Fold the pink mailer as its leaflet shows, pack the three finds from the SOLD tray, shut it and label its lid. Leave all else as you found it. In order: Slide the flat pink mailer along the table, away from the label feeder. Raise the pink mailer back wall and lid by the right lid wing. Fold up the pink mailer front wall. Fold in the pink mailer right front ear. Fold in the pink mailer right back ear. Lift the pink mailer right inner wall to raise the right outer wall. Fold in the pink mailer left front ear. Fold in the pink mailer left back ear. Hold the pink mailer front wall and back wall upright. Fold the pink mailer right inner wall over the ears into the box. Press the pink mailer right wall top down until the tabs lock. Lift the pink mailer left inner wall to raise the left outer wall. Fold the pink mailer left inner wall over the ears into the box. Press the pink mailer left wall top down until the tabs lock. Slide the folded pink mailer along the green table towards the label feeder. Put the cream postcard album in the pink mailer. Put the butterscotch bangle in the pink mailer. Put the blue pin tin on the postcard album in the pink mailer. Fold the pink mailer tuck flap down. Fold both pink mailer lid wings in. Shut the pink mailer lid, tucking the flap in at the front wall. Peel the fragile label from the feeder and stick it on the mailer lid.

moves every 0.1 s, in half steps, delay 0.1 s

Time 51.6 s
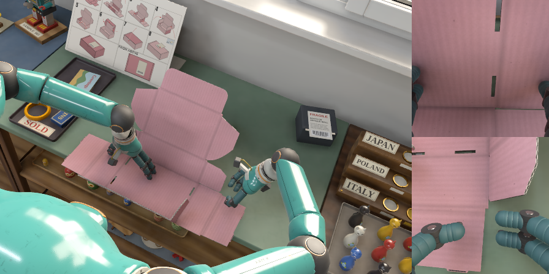C549 R546763417452587510536509593030t500476630i512523630m488523631e570696340 L471766443508599512412502548126t500576645i512426646m488426646e394687441

R517520544487504513500
R512520546487504513500 Li500506503
R484512536490502510500
R455502525492502507500
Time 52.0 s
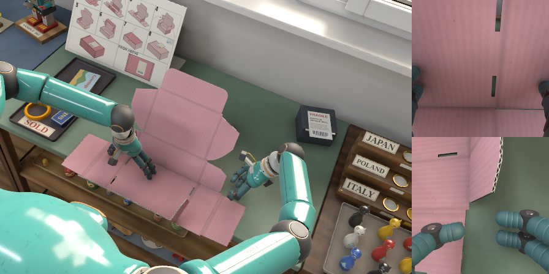C549 R549766424445584505537519591030t500476630i512523630m488523631e563700352 L471766443508599511412502548126t500576645i512426646m488426646e394687441

R441498520493502505500
R444496517493500505500e488498516 Lt500492503
R458498492495502503500e509496489
R470496464491506498500t500502500
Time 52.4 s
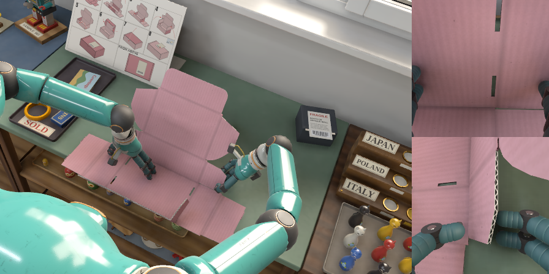C549 R536765429441581501537526589030t500476630i512523630m488523631e559700356 L471766443508599511412502548126t500576645i512426647m488426646e394687441

R478490444473510476500t500504498i500498499m500498499
R472486442459512458500t500507497i500495498m500495498
R459478465469508465500t500509496i500492497m500493497
R447478486481512480500i500492497m500494498
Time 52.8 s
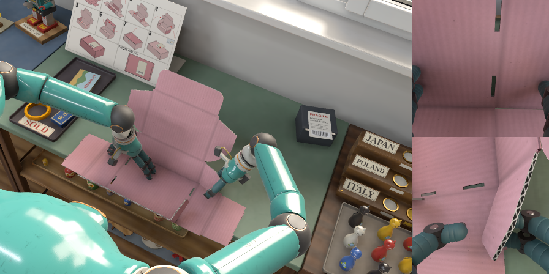C549 R531763418455589490547533582026t500479628i512523630m488521630e563695352 L471766443508599511412502548126t500576645i512426647m488426646e394687440

R437484509478538480500t500506498i500492497m500495498
R428492527470566471500t500506497i500490496e463478553
R431504539483576461500t500508496i500489496m500496499
R444516542497574452500t500508496i500491497m500496499
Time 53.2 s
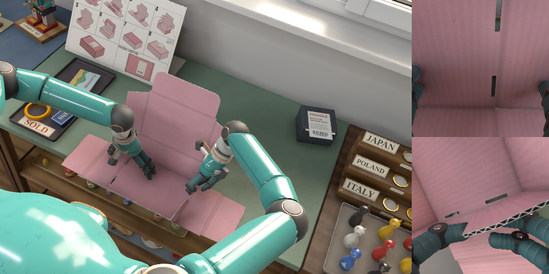C549 R517760419471594484579534551013t500486626i512517628m488515627e558689362 L471766443508599511412502548126t500576645i512426647m488426646e394687440

R459522542506570454500t500505499i500494499m500495499
R471526543510566462500t500504500i500495500m500496500 Li500507502
R481526541510554475500t500504500i500496500m500496500
R488522534508538486500t500504500i500496500m500496500
